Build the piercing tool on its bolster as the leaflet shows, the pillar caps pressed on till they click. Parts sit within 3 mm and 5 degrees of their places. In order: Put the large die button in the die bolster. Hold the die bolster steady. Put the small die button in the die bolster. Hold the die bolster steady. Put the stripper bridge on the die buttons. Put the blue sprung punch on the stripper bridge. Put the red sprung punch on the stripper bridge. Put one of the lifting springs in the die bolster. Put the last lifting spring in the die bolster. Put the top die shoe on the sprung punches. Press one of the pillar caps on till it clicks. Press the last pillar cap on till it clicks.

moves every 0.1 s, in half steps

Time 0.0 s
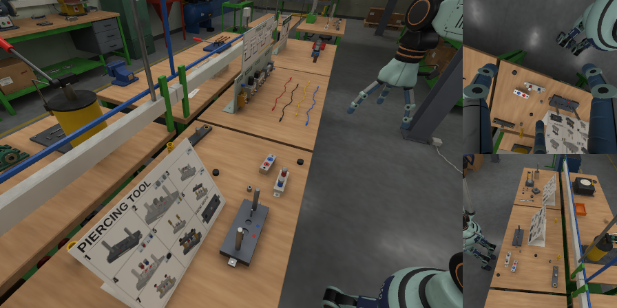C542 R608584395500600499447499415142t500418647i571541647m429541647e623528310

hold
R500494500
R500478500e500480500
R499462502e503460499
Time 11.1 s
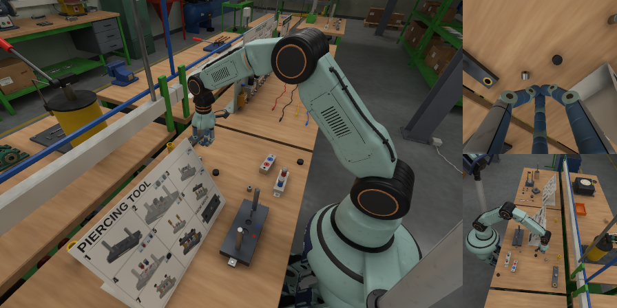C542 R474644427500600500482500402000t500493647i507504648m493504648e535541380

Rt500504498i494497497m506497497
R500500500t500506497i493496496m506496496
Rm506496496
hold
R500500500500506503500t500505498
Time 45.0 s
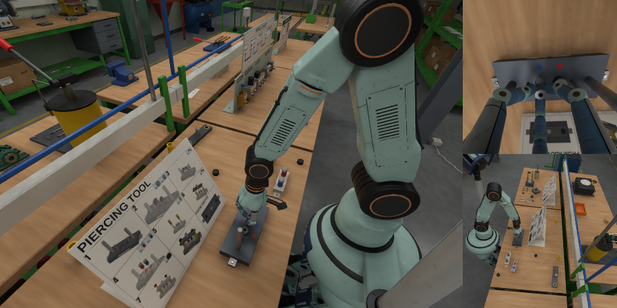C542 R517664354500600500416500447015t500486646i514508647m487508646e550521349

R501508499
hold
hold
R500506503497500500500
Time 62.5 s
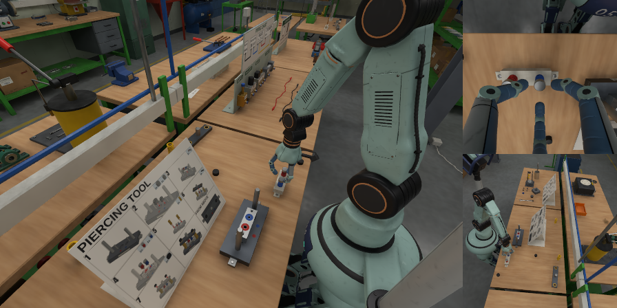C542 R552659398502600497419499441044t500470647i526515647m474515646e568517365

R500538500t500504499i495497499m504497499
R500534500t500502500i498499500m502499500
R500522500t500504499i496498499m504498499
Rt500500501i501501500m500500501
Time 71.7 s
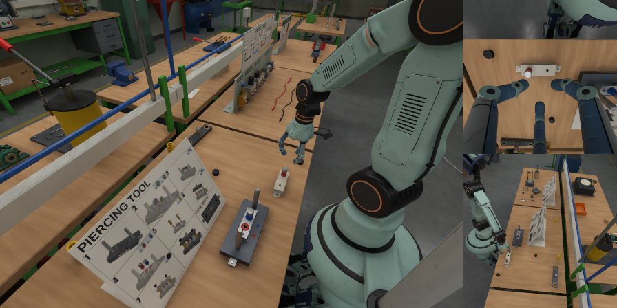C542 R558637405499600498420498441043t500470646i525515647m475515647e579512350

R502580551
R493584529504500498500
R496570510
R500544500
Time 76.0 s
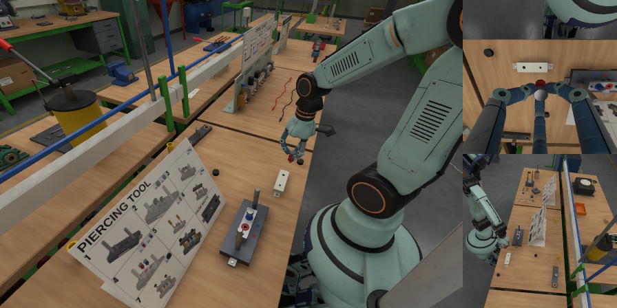C542 R553628394500600501420501441018t500484647i515509647m485509646e586510336

R444498416
R441500413
R441502413
R440502412
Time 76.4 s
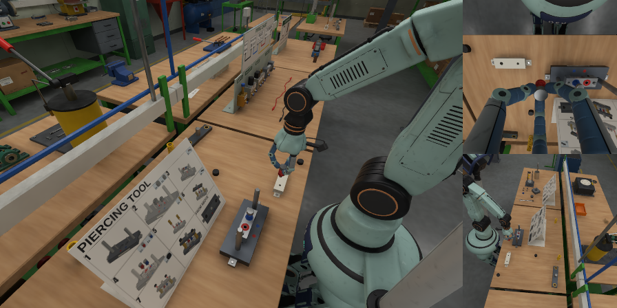C542 R541628376501600502420502441018t500484647i515509647m485509646e594510333

R443500415
R443500412
R443502412
R441502413494500503500
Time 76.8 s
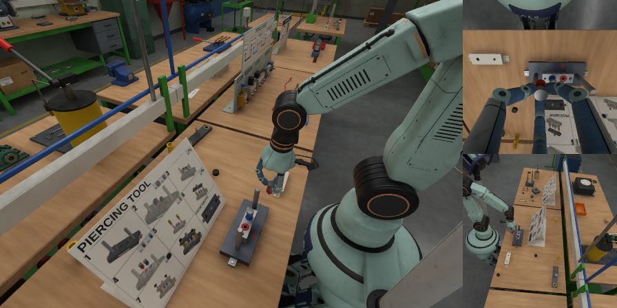C542 R529628357501600502420502441018t500484647i515509647m485509646e595510339

R440506418
R437526436
R436550457
R448574479
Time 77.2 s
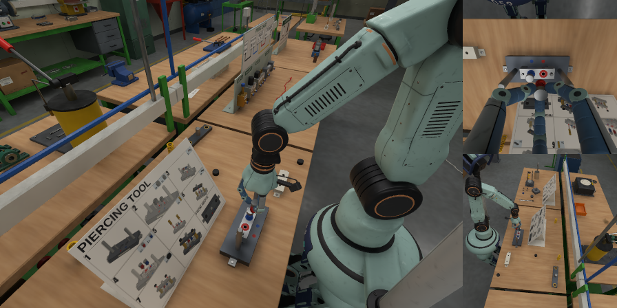C542 R516635345501600501420501441018t500484647i515509647m485509646e581511342

R467588494
R486576501
R497554500
R501528499
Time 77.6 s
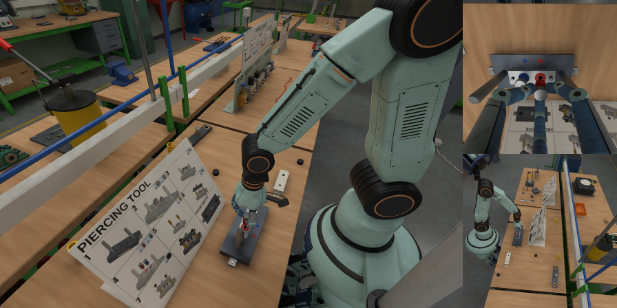C542 R513649345500600500420500441018t500484647i515509647m485509646e563515344

R501510499
R500502500
hold
hold
hold
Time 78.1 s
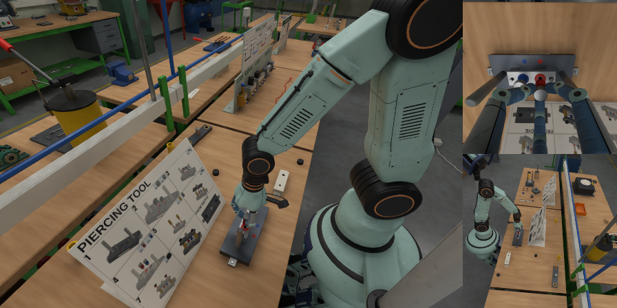C542 R513650345500600500420500441018t500484647i515509647m485509646e562515344

R500506500500500497500
R499512501
R499514501
R500514500
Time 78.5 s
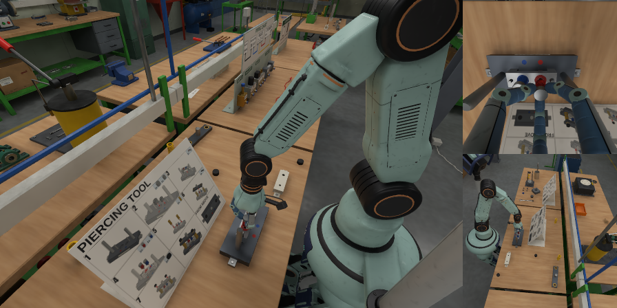C542 R513652345501600500420501441018t500484647i515509647m485509646e559516344

R500514500
R500514500
R500512500
R500510500m515492492
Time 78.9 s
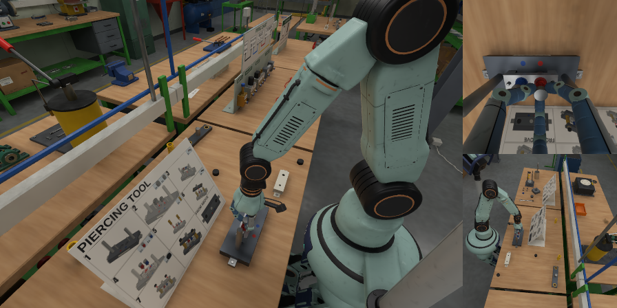C542 R513655345501600500420501441018t500484647i515509647m485509646e556517344

R500508500
R500508500
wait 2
R500502500t500510495i487491493m512494494
Rt500503498i495497498m504498498
Rt500499500i501501500m499500500
Rt500497500i503502500m497502500
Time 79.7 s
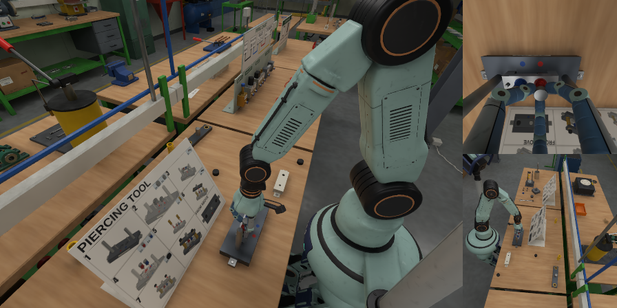C542 R513657345501600500420501441020t500483647i516510647m484509646e555518344

Rt500495500i504502500m496502500
Rt500492500i505503500m494503500
Rt500495500i503501500m497502500
hold
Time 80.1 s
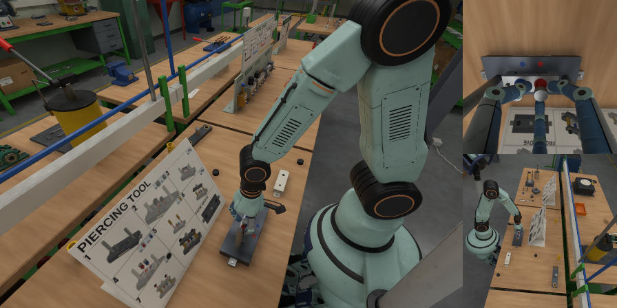C542 R513657345501600500420501441032t500476647i521512647m479512646e555518344

R500496500
R500478500
R500456500
R501428499
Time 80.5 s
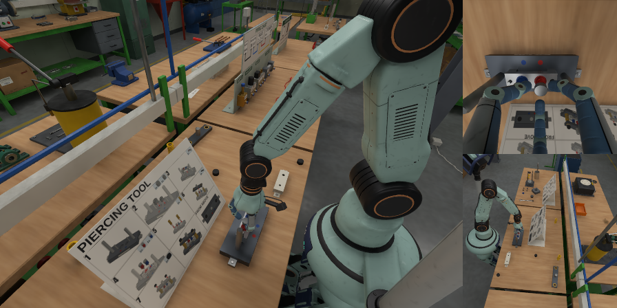C542 R513652345501600500420501441033t500476647i521512647m479512646e559516344

R501406499
R500396500i499500500
R501394501
R500396500
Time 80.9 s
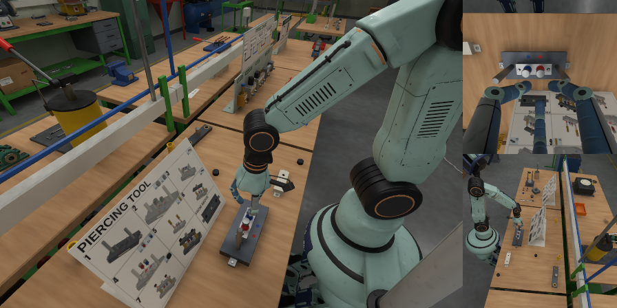C542 R513630345501600500420500441032t500476647i521512647m479512646e579511343

R497396500i501500500
R485398502i501500500
R469406507t500499500i501501500m499501500
R441426511
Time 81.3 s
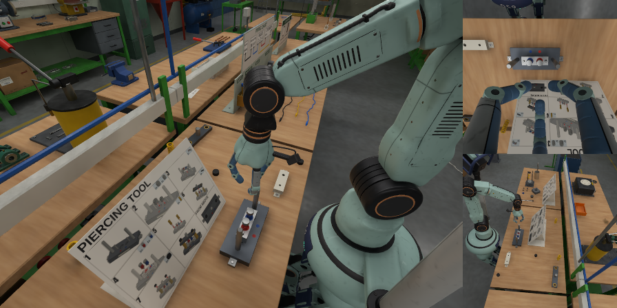C542 R510608346501600500420500440033t500476647i521512647m479512646e589510342

R416448515t500497500i502501500m498501500
R400474517t500498500
R396492518t500497500i503501500m497501500
R396500518
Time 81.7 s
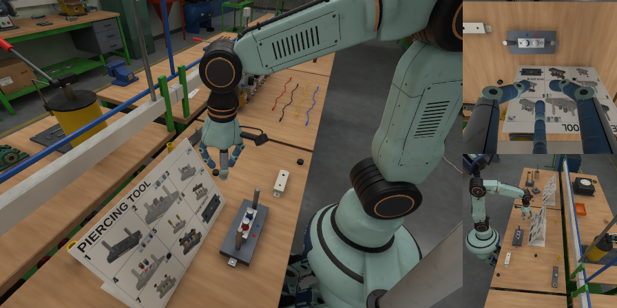C542 R490601349502600499420501440038t500473647i523513647m477514646e572512343

R396502518t500498500i502501500m497501500
R393502519
R393502519t500498500i502502500m498501500
R395502520t500498500
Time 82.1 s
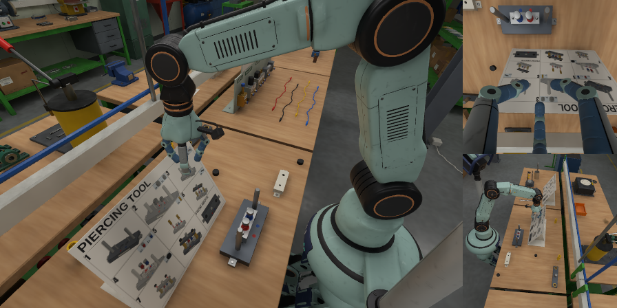C542 R467601353502600499420501440043t500471647i525515647m474515646e551520345

R396502518502502504500t500497500i503502500m498502500
R396502518
R396502518t500497500i502501500m498502500
R393504519m498501500
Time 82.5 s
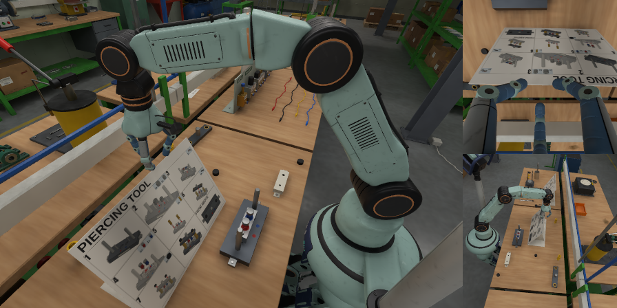C542 R445601357501600500419501441049t500467647i528516647m472516646e531533348

R400506517i501501499
R428518513
R458526507i501500500
R482520502
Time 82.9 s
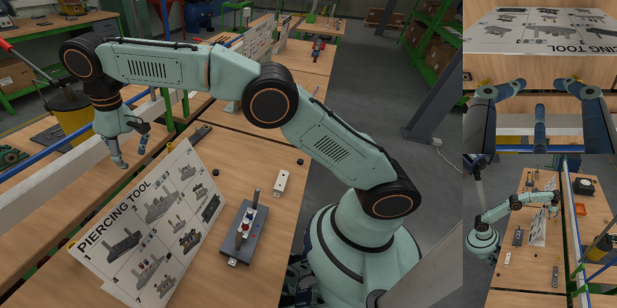C542 R429604360501600500419501441052t500466647i529517646m471517647e514552349

hold
R500502500
hold
hold
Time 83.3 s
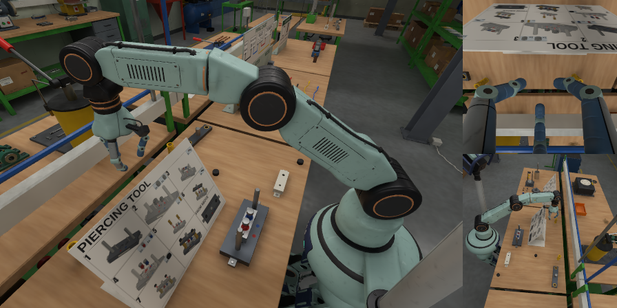C542 R428605360500600500419500441052t500466647i530517647m471517647e514553349

hold
hold
B500502500
B500507500
R499500499 B500512500
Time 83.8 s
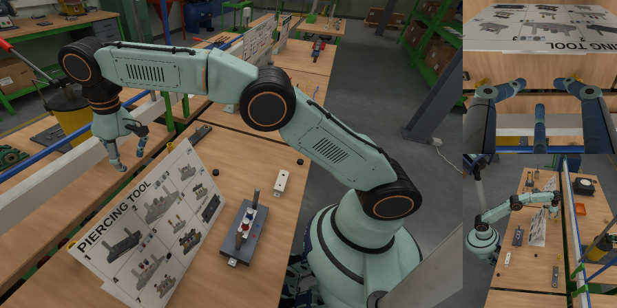C542 R428605359500600500419500441052t500466647i530517647m471517647e513552348

B500516500
B500520501
B499525501
B499528500
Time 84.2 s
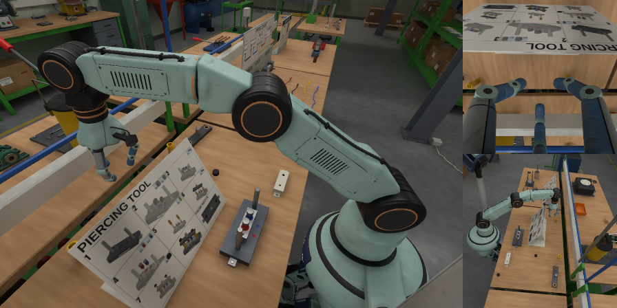C542 R424605349500600500419500441052t500466647i530517647m471517647e510553340

B499531500
B500533501
B500535501
B499536501
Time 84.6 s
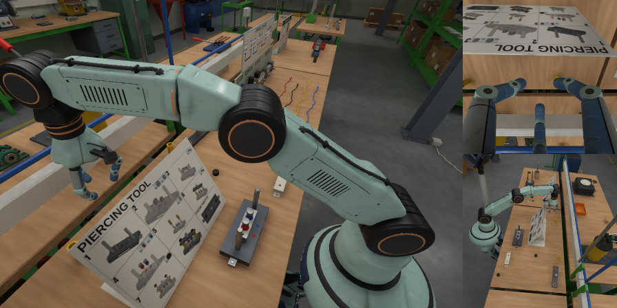C542 R418605335500600500419500441052t500466647i530517647m471517647e505553327

B499537500
B499537500
B499536501
B500535501
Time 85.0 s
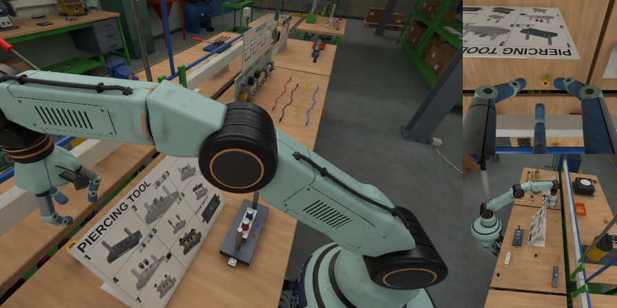C542 R413605319500600500420500441052t500466647i530517647m471517647e499553312

B500533501
B499531500
B499528500
B500524501
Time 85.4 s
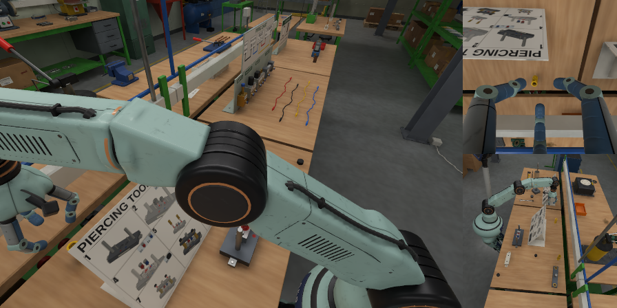C542 R408605307500600500420500441052t500466647i530517647m471517647e494553299

B500520501
B500516500
B500512500
B500507500
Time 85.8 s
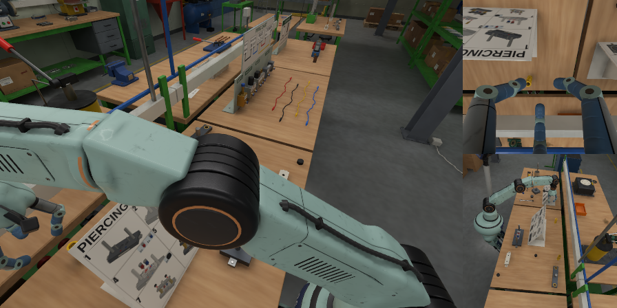C542 R406605301500600500420500440052t500466647i530517647m471517647e491553292

hold
hold
hold
hold
